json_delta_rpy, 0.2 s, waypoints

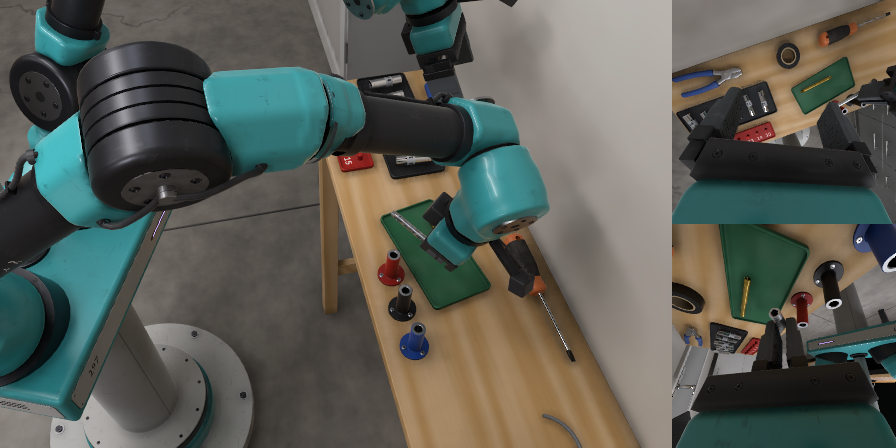R 643 30 106, -26 23 -94, -45 -89 -9, 9. L 630 247 227, 43 -9 -90, -9 -99 6, 94. Camera 584 -465 791, -11 59 -80, 98 18 0

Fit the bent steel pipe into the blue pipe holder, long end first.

{"right": {"position": {"x": -3.1, "y": -11.5, "z": 27.5}, "rotation": {"roll": -4.5, "pitch": -7.2, "yaw": 3.8}, "grip": 0.00}, "left": {"position": {"x": -0.1, "y": -0.1, "z": 0.1}}}
